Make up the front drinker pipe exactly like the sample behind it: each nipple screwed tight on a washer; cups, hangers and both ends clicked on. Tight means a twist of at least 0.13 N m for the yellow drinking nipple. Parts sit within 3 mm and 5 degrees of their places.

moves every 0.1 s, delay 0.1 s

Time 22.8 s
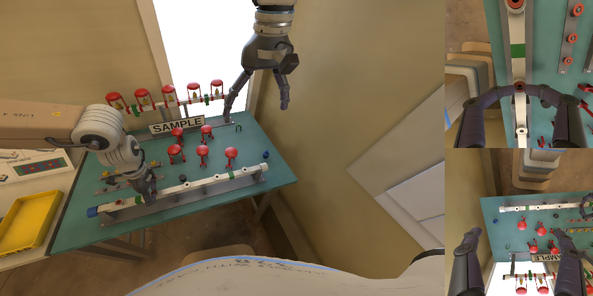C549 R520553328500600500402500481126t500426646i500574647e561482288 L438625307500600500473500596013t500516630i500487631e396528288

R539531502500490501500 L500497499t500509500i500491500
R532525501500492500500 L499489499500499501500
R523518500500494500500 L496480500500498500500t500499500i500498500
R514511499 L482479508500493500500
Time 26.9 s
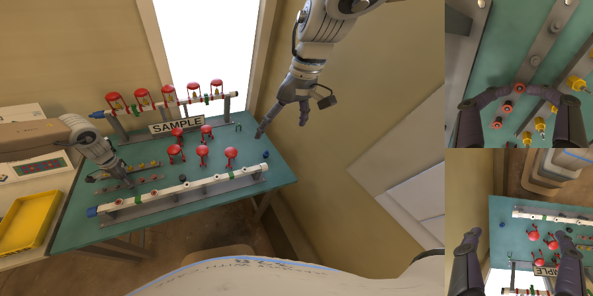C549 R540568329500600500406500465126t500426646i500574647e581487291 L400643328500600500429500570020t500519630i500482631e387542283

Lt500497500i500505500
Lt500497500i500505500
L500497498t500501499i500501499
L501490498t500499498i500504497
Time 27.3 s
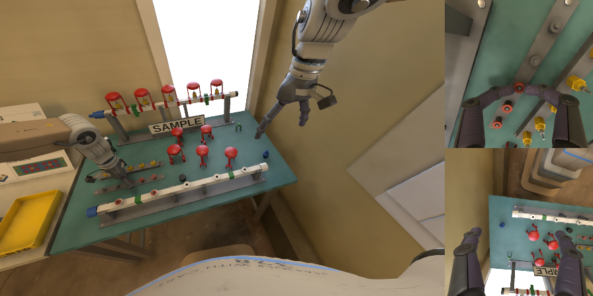C549 R540568329500600500406500465126t500426646i500574647e581487291 L400643328500600500429500570014t500516631i500486631e387542283

L502482498t500498498i500505497
L507477497500501501500t500496499i500506498e501484503
L514474496500503500500t500496501i500503501
L519478495499505500500t500496501i500503502
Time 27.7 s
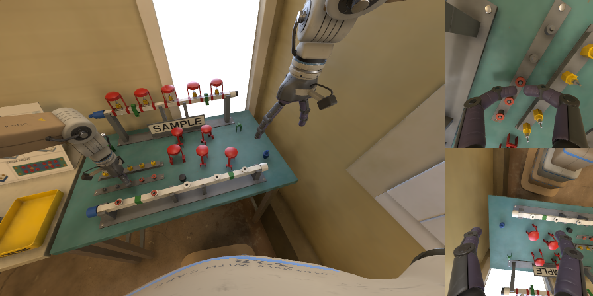C549 R540568329500600500406500465126t500426646i500574647e581486291 L401636327500600500429499571005t500514629i500491628e386536283

L514487497t500497501i500503502
Lt500496501i500504501
Lt500496500
Lt500496500
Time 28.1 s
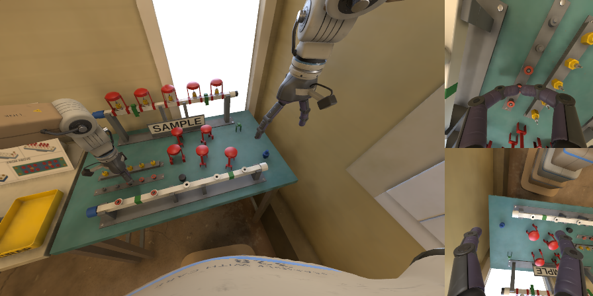C549 R540568329499600500406500465126t500426646i500574647e581486291 L406631327500600500432500573000t500510630i500494631e387534283

L498498499t500507500i500490500
L491496500500498500500t500515501i500483499
L486496501501496500500
L486502501501496500500t500508500
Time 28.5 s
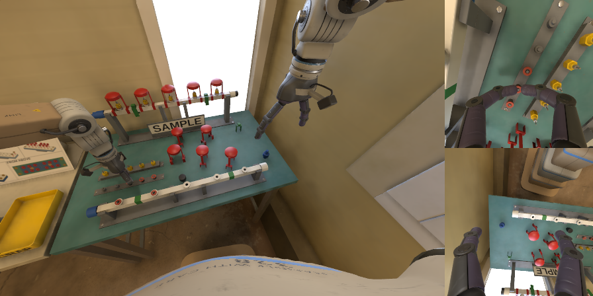C549 R540568329499600500406500465126t500426646i500574647e581486291 L403631327500600500431500572017t500518631i500484631e386534283

L490508500t500503499
L495509499500499500500t500501499
L499507499
L501503499
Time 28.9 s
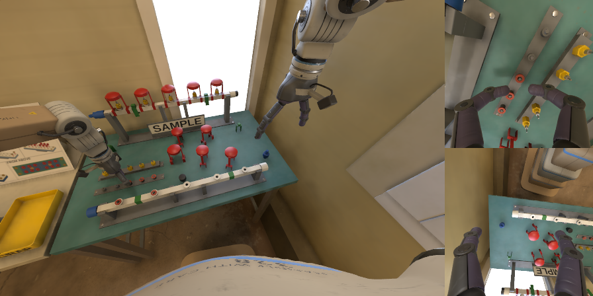C549 R540568329500600500406500465126t500426646i500574647e581486291 L400634328500600500429500570029t500523630i500478630e385537282

L501500499
L501499499
hold
hold
L501506498
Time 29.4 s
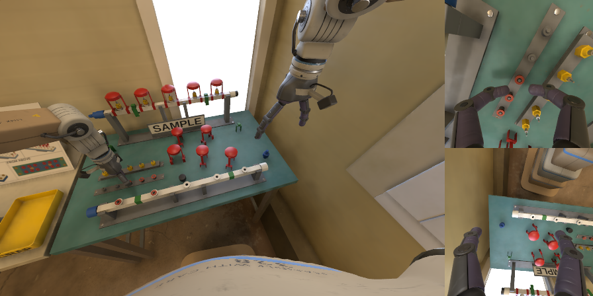C549 R540568329500600500406500465126t500426646i500574647e581486291 L400635328500600500429500570029t500523630i500477630e386537283

L500512498
L500515498
L500513499
L501510498
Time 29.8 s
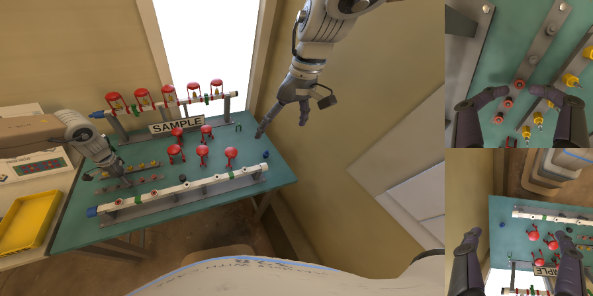C549 R540568329500600500406500465126t500426646i500574647e581486291 L400641327500600500429500570029t500523630i500477630e387541283

L501504499
hold
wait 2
Lt500494500i500505500
hold
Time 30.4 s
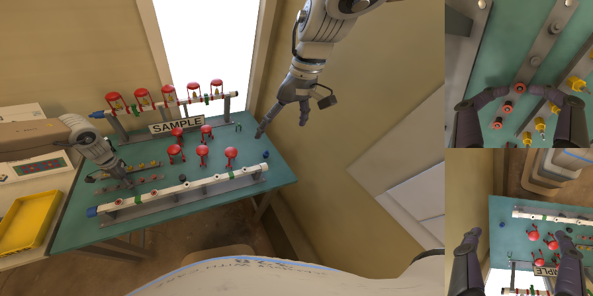C549 R540568329500600500406500465126t500426646i500574647e581486291 L400643328500600500429500570029t500523630i500478630e387542283

Li500505500
Lt500497500i500505500
Li500505500
Lt500498500i500505500
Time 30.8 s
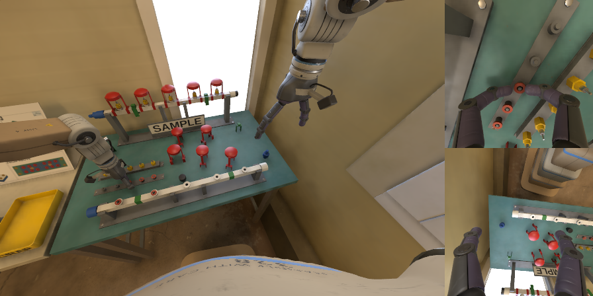C549 R540568329500600500406500465126t500426646i500574647e581486291 L400643328500600500429500570016t500517630i500484630e387542283

Lt500497500i500505500
L500497499t500501500i500501500
L501490499t500499498i500503498
L502482498t500498498i500505497
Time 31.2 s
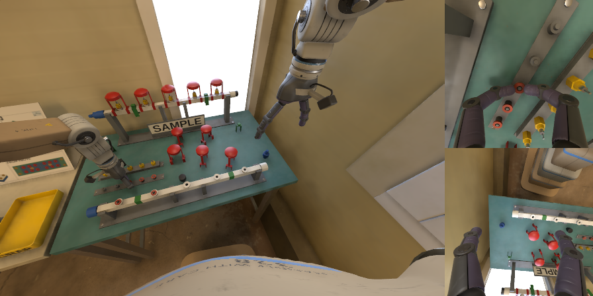C549 R540568329499600500406500465126t500426646i500574647e581486291 L400642328500600500429500570012t500516631i500487631e387542283

L507476498500501500500t500495498i500507497
L514474496500503500500i500507497
L527474494500507500500t500494497i500508496
L539474492500510500500t500494497i500509496
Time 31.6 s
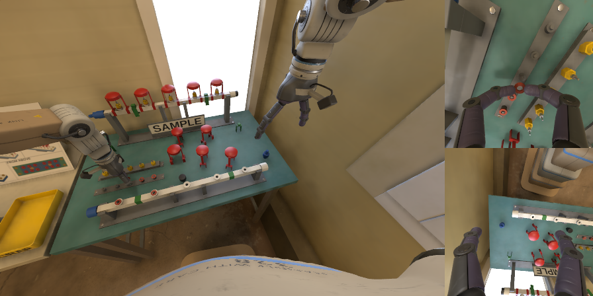C549 R540568329500600500406500465126t500426646i500574647e581486291 L403633327500600500431500572012t500516630i500487631e386535283

L547474491499511500500
L549474491499511500500e520481511
L549475490500511500500e525482512
L549477490500511500500e526487512
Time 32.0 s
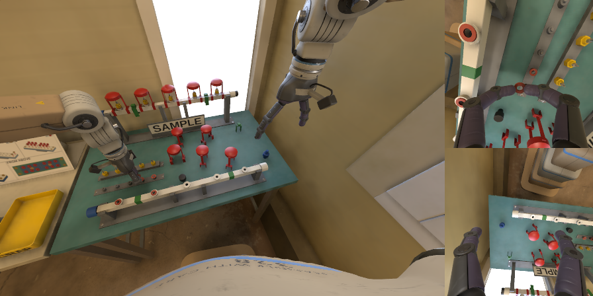C549 R540568329500600500406500465126t500426646i500574647e581486291 L420624324500600500441500581012t500516630i500487631e390529285

L551481490499512500500e529491513
L551485490499512500500e532494513
L552487490500511499500e536494512
L552489489500511499500
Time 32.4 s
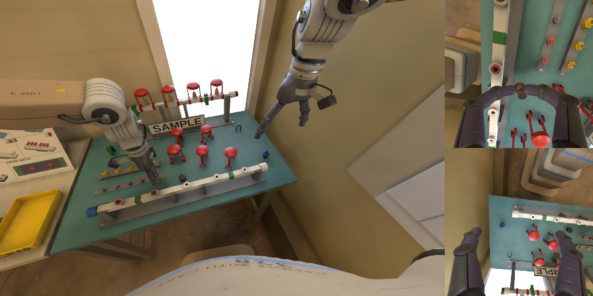C549 R540568329500600500406500465126t500426646i500574647e581487291 L440616320499600500456500590012t500516630i500487631e402525290

L550492489500511500500
L546495490500510500500e540491506
L532503493500507499500e531496504
L516511496e516505503
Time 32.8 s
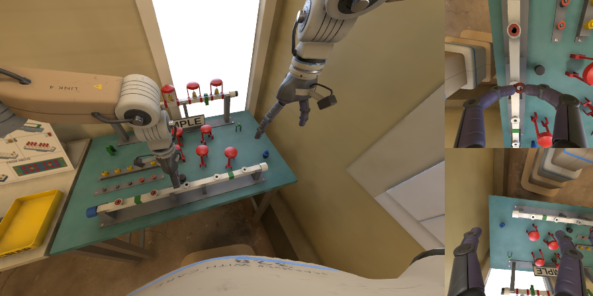C549 R540568329500600500406500465126t500426646i500574647e581486291 L461613316499600500470499595012t500516630i500487631e417521293

L504511498500501499500
L499507499
hold
L500499499500500500500
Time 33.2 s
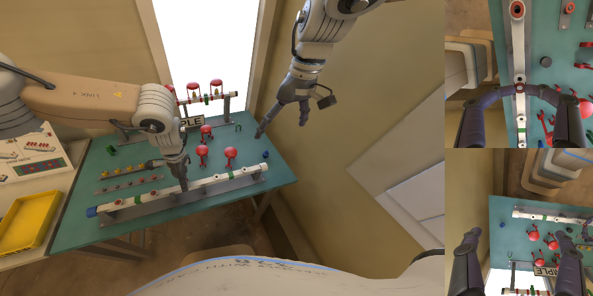C549 R540568329499600500406500465126t500426646i500574647e581487291 L465617315500600500473500596012t500516630i500487631e422523294

hold
hold
hold
hold
L498499498
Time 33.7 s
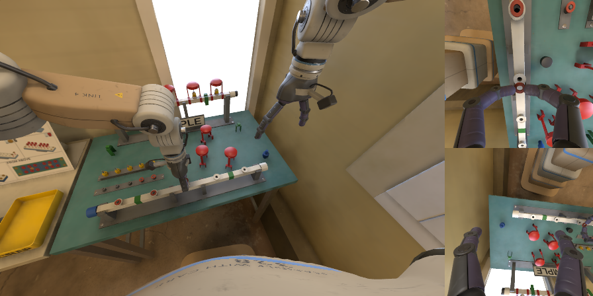C549 R540568329499600500406500465126t500426646i500574647e581486291 L465617315500600500473500596012t500516630i500487631e422523294

hold
L498499498
hold
L499499499
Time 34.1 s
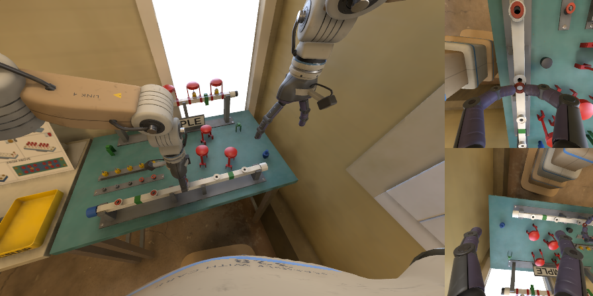C549 R540568329499600500406500465126t500426646i500574647e581487291 L465617315500600500473500596012t500516630i500487631e421523294

hold
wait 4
L499505498
L499511498
L499514499
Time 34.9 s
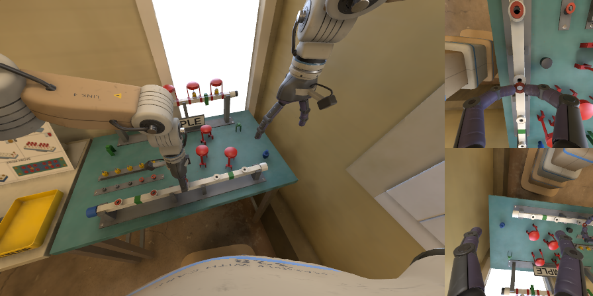C549 R540568329499600500406500465126t500426646i500574647e581487291 L465619315500600500473500596012t500516630i500487631e421525294

L499514499
L500509499
L500504498
L499501498
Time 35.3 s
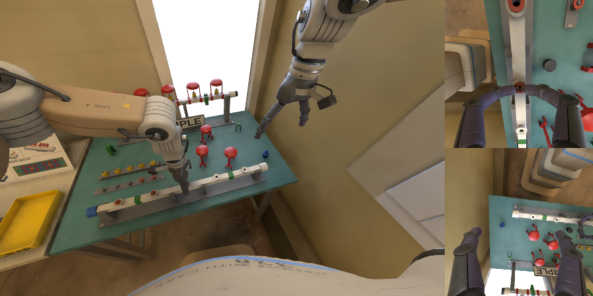C549 R540568329499600500406500465126t500426646i500574647e581486291 L465624315500600500473500596012t500516630i500487631e422528295

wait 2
Lt500497499i500505498
Lt500500501i500501500
Lt500502500i500498500
Lt500505500i500495500
Lt500510500i500489500
L499497499t500510500i500489500
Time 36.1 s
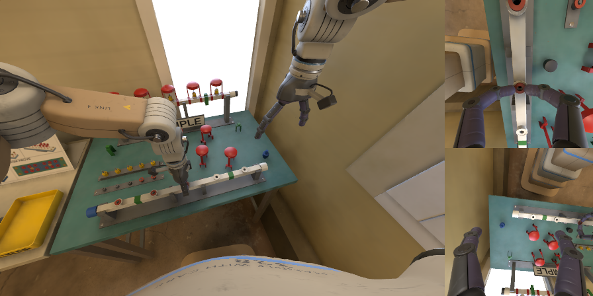C549 R540568329499600500406500465126t500426646i500574647e581487291 L465624315500600500473500596015t500517630i500486631e422528295

L499488499
L495479500500499500500t500499500i500498500
L479479504500495500500t500497500
L462485509500490500500
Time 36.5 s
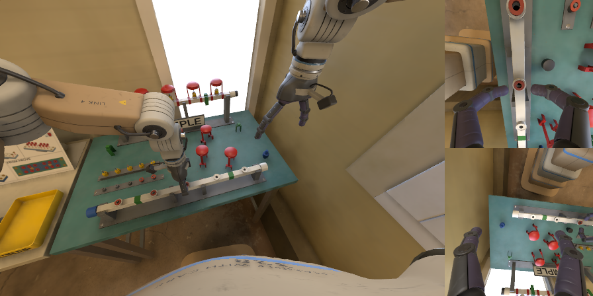C549 R540568329499600500406500465126t500426646i500574647e581486291 L463619315500600500472500596033t500525630i500476631e418524294

L451493512500487500500i500501500
L446499514500486500500t500499500
L446505514500485500500
L448509514500485500500e475506492
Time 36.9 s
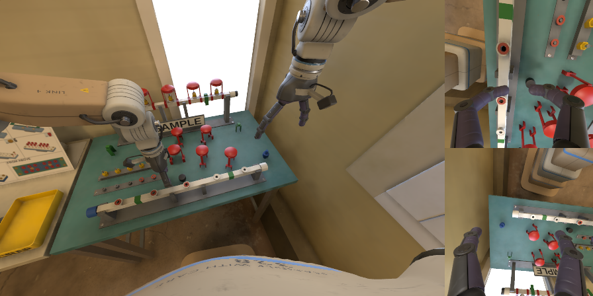C549 R540568329499600500406500465126t500426646i500574647e581487291 L446617321500600500457500590030t500524630i500477631e407524291

L449514513500485501500
L450518513501486501500
L454520511501487500500
L460519510501489500500
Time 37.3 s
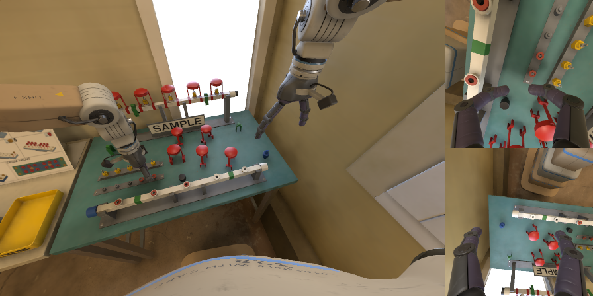C549 R540568329499600500406500465126t500426646i500574647e581486291 L425623327500600500439500579029t500523630i500477631e396527288

L471519507500491500500
L483517504500495501500
L493515501501498501500
L498510499
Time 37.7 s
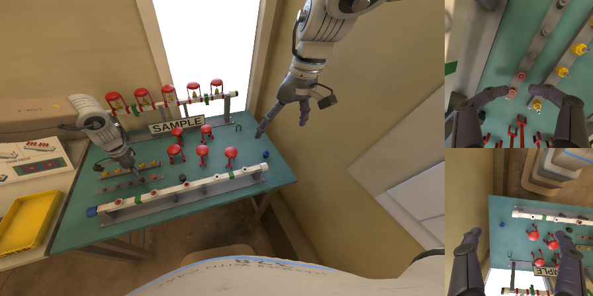C549 R540568329499600500406500465126t500426646i500574647e581486291 L412632331500600499429501570029t500523630i500477631e394535287

L500505499
L501502499
L501501499
L501499499500499500500
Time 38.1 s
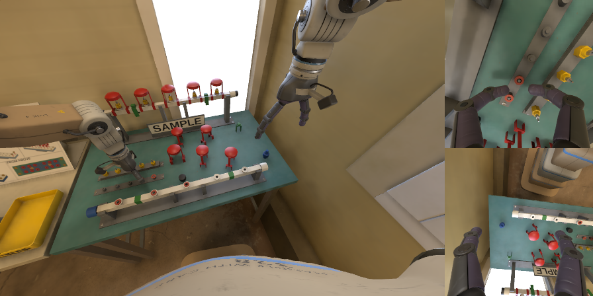C549 R540568329499600500406500465126t500426646i500574647e581486291 L411635331500600500429500570029t500523630i500477631e394536287

hold
L500498498500500500500
L500500498
L500505499
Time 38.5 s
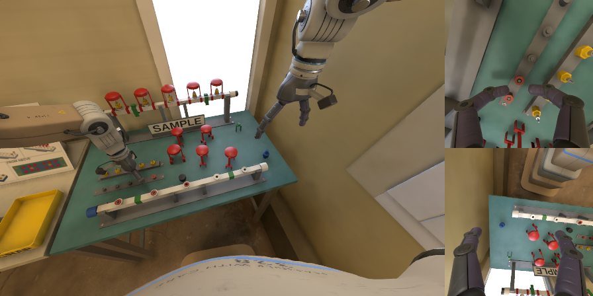C549 R540568329499600500406500465126t500426646i500574647e581486291 L411635331500600500429500570029t500523630i500477631e394536287

L501512499
L501515499
L501514498
L500508498
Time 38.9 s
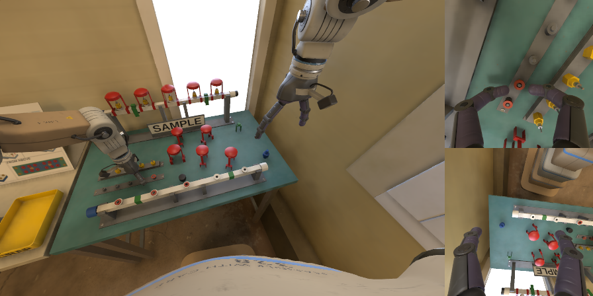C549 R540568329499600500406500465126t500426646i500574647e581486291 L412641331500600500429500570029t500523630i500477631e395540288

L500504498
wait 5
L501498499
hold
hold
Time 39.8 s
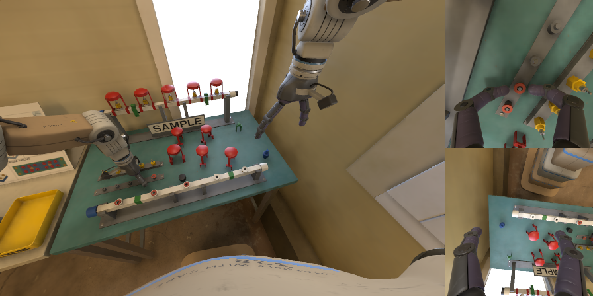C549 R540568329499600500406500465126t500426646i500574647e581486291 L412642331500600500429500570029t500523630i500477631e395541288

hold
Lt500496500i500505500
hold
Lt500496500i500505500
Lt500497500i500505500
Li500505500
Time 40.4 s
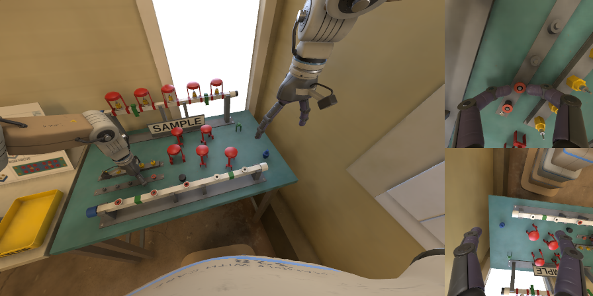C549 R540568329499600500406500465126t500426646i500574647e581486291 L412642331500600500429500570021t500519630i500481631e395541288

Lt500497500i500505500
Lt500497500i500505500
Lt500496500i500505500
Lt500500499i500503499
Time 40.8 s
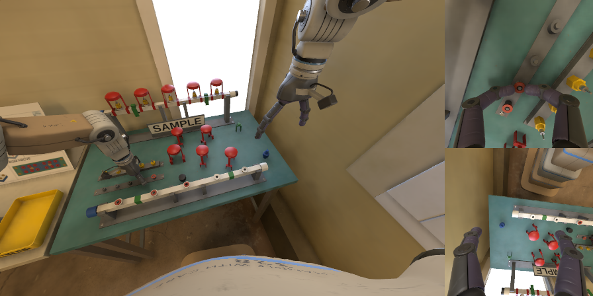C549 R540568329499600500406500465126t500426646i500574647e581486291 L412642331500600500429500570013t500516631i500486631e395541288

L501498498t500498497i500505496
L501490498i500505496
L500480499t500495498i500506497
L500471499i500507497
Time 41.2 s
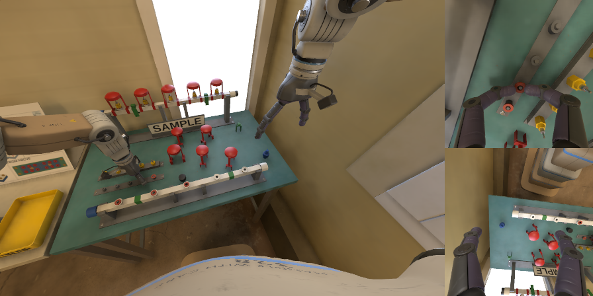C549 R540568329499600500406500465126t500426646i500574647e581486291 L412640331500600500428500570013t500517630i500488630e394539288

L501466499t500494498i500508497
L501457498t500494497i500509496e498470497
L500449498e500466496
L500448498
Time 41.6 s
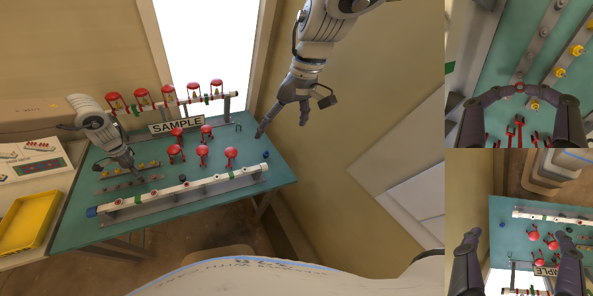C549 R540568329500600500406500465126t500426646i500574647e581486291 L412625331500600501429499570012t500516630i500487631e392527286

L501457498
L500471499
L500484499
hold
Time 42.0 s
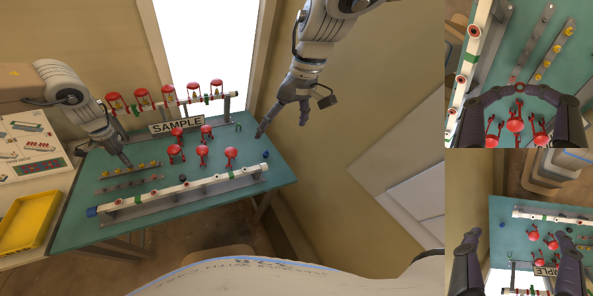C549 R540568329499600500406500465126t500426646i500574647e581486291 L412610331500600500429500570012t500516630i500487631e392520284

L501497499
hold
hold
B500500499
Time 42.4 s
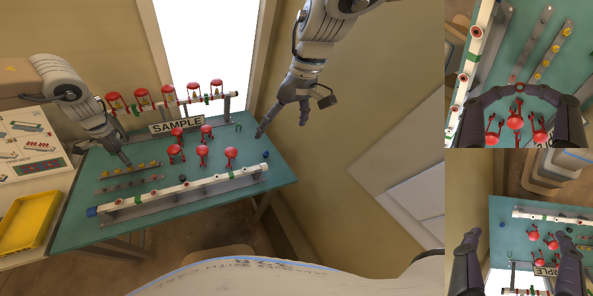C549 R540568329500600500406500465126t500426646i500574647e581486291 L412609331500600500429500570012t500516630i500487631e392519284

B499500492
B498501479
L501498498 B496502464
B494503450
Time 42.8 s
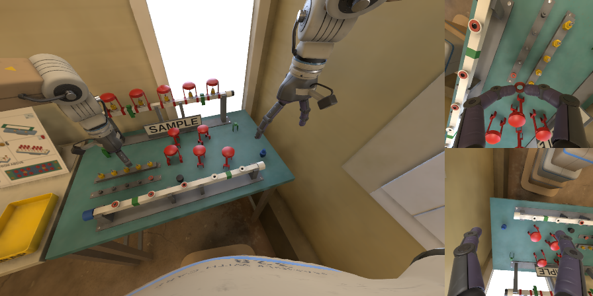C549 R540568329500600500406500465126t500426646i500574647e581486292 L412609331500600500429500570012t500516630i500487631e391519283

B493503439
B492503432
B492504425
B492504424
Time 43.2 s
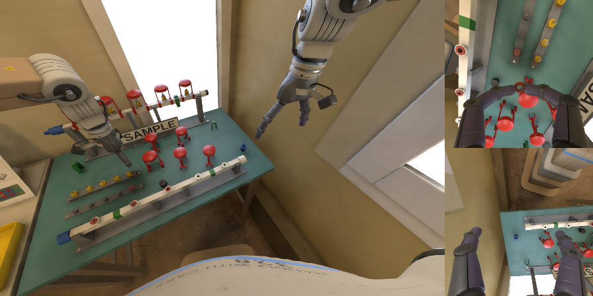C549 R540568329499600500406500465126t500426646i500574647e581486291 L412609331500600500429500570012t500516630i500487631e392519284

B492504427
B492504431
B493503441
B494502450
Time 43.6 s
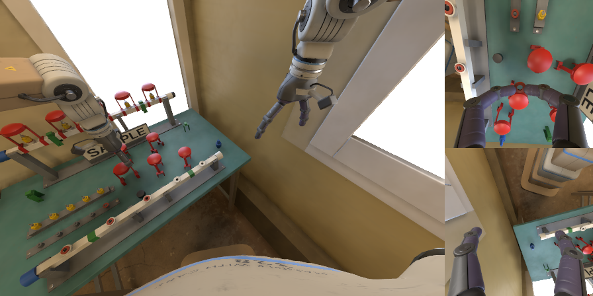C549 R540568329499600500406499465126t500426646i500574647e580486293 L412609331500600500429500570012t500516630i500487631e391519282

B496502465
B498501481
hold
hold
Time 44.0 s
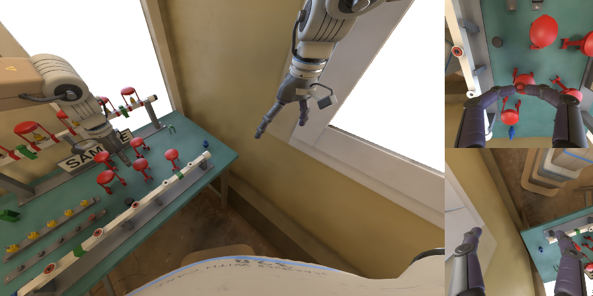C549 R540568329499600500406500465126t500426646i500574647e581486291 L412609331500600500429500570012t500516630i500487631e392519284

hold
hold
L510499495
L520500491
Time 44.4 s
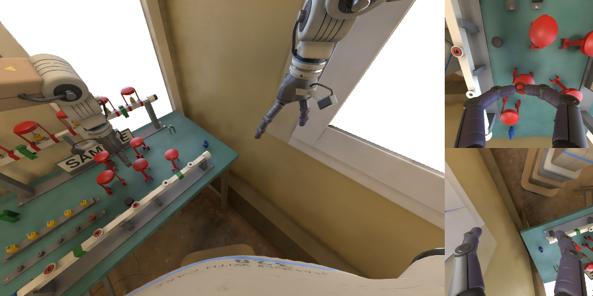C549 R540568329500600500406500465126t500426646i500574647e581486291 L413609331500600500428500570012t500516630i500487631e392519284

L533502486
L542502482
L548503479
L549503479
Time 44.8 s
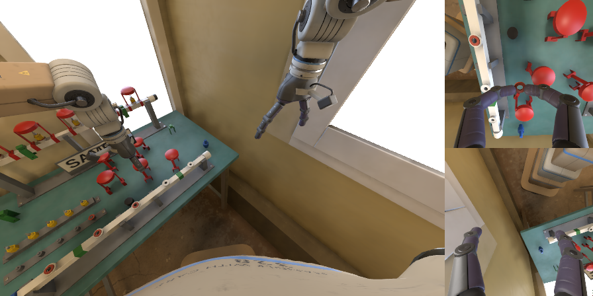C549 R540568329500600500406500465126t500426646i500574647e581486291 L429610324500600500429499570012t500516630i500487631e396520286

L546505481500501500500
L541507483
L527511488
L513513493
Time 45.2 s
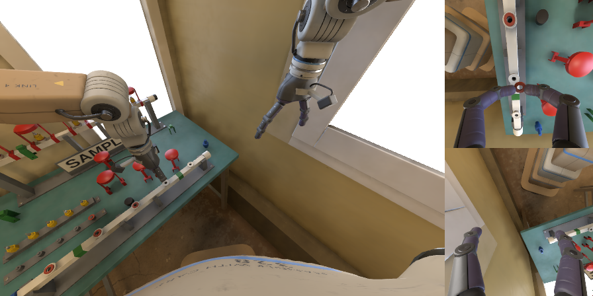C549 R540568329499600500406500465126t500426646i500574647e581486291 L445614317499600501429499571012t500516630i500487631e404523290

L504511497
L500506499
hold
hold
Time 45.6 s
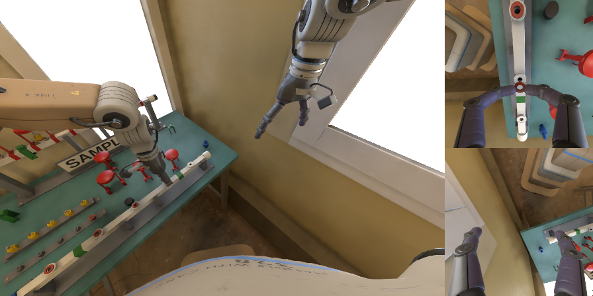C549 R540568329499600500406500465126t500426646i500574647e581486291 L446617317500600500429499571012t500516630i500487631e405525291

hold
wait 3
L499505499e502502501
L499512499e503506502
L500515499
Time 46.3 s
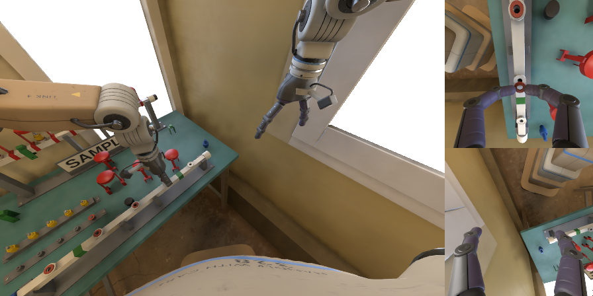C549 R540568329499600500406500465126t500426646i500574647e581486291 L446620317500600500429500571012t500516630i500487631e405526291

L500513498
L500508498
L500505499
hold
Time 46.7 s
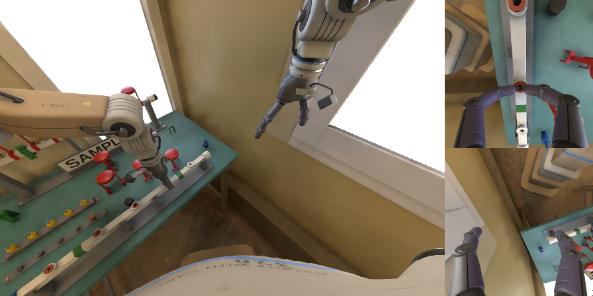C549 R540568329499600500406500465126t500426646i500574647e581486291 L446624317500600500429500571012t500516630i500487631e406529292

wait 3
Lt500496498i500507496
Lt500499499i500503499
Lt500501500i500499500
Lt500503500i500497500
Lt500505500i500494500
L499497498t500510501i500488500
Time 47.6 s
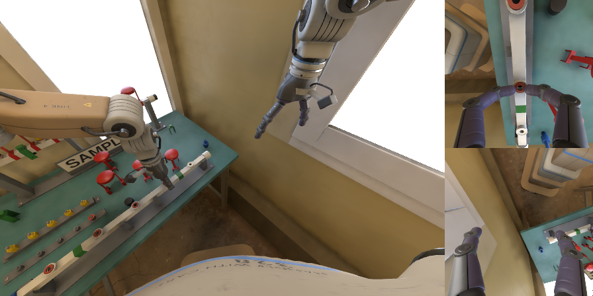C549 R540568329499600500406500465126t500426646i500574647e581486291 L446624317500600500429499571017t500519630i500485631e406529292

L499488498t500509501i500488500
L495478497500499500500t500503500i500493500
L479475491500495500500t500498499i500499500
L462479484499492500500i500502500
